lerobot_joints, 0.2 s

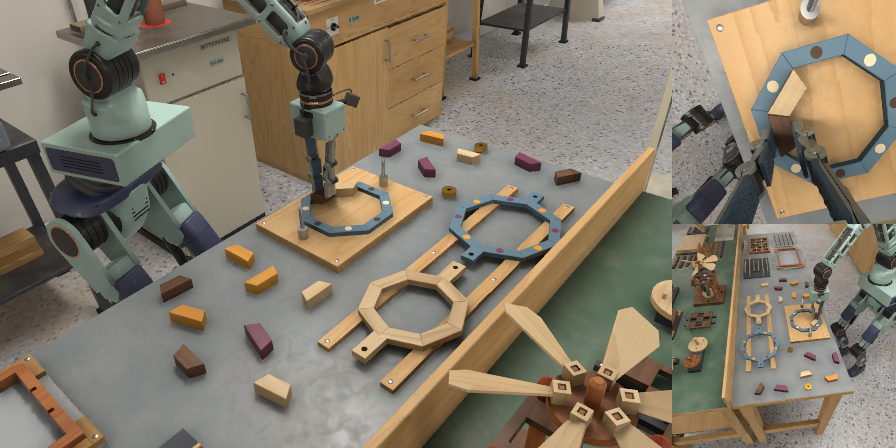R joints -2 31 2 105 -2 44 -66, 514 27 57, 1 0 -100, 94 -33 1, 23. Torso joints 358. Base. Camera 973 -901 662, -35 75 -56, 92 39 -5
{"j1.pos": -1.8, "j2.pos": 31.1, "j3.pos": 1.9, "j4.pos": 104.8, "j5.pos": -1.6, "j6.pos": 43.9, "j7.pos": -66.3, "grip.pos": 16, "t1.pos": 358.2, "forward.pos": 0.0, "left.pos": 0.0, "turn_left.pos": 0.0}

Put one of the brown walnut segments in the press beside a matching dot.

{"j1.pos": -1.8, "j2.pos": 31.2, "j3.pos": 1.9, "j4.pos": 105.1, "j5.pos": -1.6, "j6.pos": 43.4, "j7.pos": -66.2, "grip.pos": 9, "t1.pos": 358.2, "forward.pos": 0.0, "left.pos": 0.0, "turn_left.pos": 0.0}
